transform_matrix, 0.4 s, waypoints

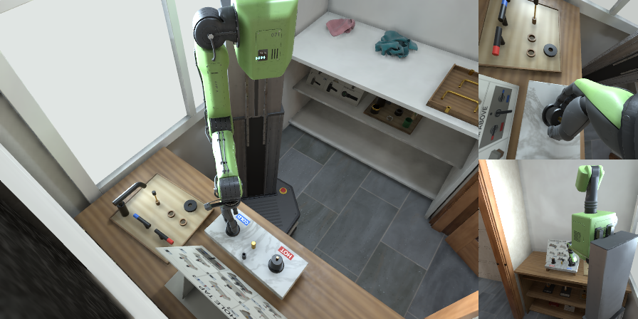R 452 -178 119, 50 13 -86, -84 -18 -51, 40, tips 16 19 124, 23 74 125, 6 76 125, -10 43 55. Camera 972 -188 1160, -61 6 -79, 14 99 -3
matrix: 0.219 -0.840 0.497 0.452 -0.975 -0.178 0.130 -0.178 -0.021 -0.513 -0.858 0.119; gripper: 0.040; thumb: 0.016 0.019 0.124; index: 0.023 0.074 0.125; middle: 0.006 0.076 0.125; ring: -0.010 0.043 0.055

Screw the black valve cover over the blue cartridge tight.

matrix: 0.221 -0.835 0.503 0.453 -0.975 -0.180 0.130 -0.178 -0.018 -0.519 -0.854 0.118; gripper: 0.053; thumb: 0.015 0.013 0.124; index: 0.024 0.081 0.125; middle: 0.006 0.081 0.125; ring: -0.010 0.042 0.057
